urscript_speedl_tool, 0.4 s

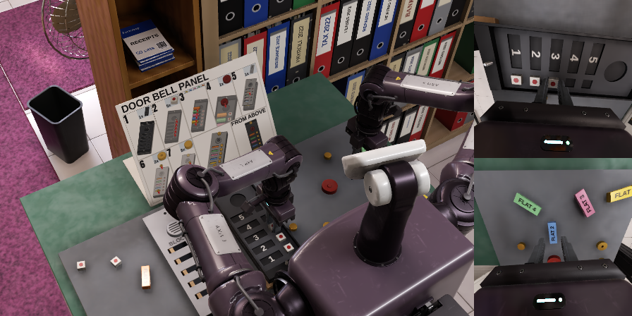R 341 1359 1136, 0 100 0, 58 0 -82, 33. L 94 1392 939, 0 100 0, -51 0 86, 19. Base. Camera 1441, 0 77 64, 100 0 0

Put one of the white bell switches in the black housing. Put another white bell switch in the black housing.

speedl(in_tool([0.000, 0.000, 0.000, 0.00, 0.00, 0.00]), a=5) # right
rq_move(179) # right
speedl(in_tool([0.005, 0.000, 0.016, 0.00, 0.00, 0.00]), a=5) # left
rq_move(255) # left
set_base([0.000, 0.000, 0.000])
